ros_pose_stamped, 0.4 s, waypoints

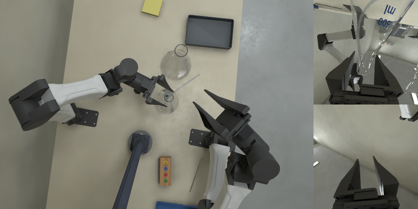R 176 -154 400, 52 82 24, -84 55 -3, 40. L 190 -76 135, -28 -95 -13, 96 -28 0, 57. Camera 100 -47 984, 7 1 -100, 18 -98 0
right_pose: {position: {x: 0.1761, y: -0.1536, z: 0.4005}, orientation: {x: -0.305, y: 0.535, z: 0.367, w: 0.698}}
right_gripper: {position: 0.0397}
left_pose: {position: {x: 0.1895, y: -0.0764, z: 0.1349}, orientation: {x: 0.601, y: 0.451, z: -0.527, w: 0.397}}
left_gripper: {position: 0.0567}

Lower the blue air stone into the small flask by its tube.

right_pose: {position: {x: 0.1761, y: -0.1536, z: 0.4023}, orientation: {x: -0.304, y: 0.536, z: 0.368, w: 0.697}}
left_pose: {position: {x: 0.1891, y: -0.0756, z: 0.1327}, orientation: {x: 0.603, y: 0.455, z: -0.526, w: 0.391}}
left_gripper: {position: 0.0747}
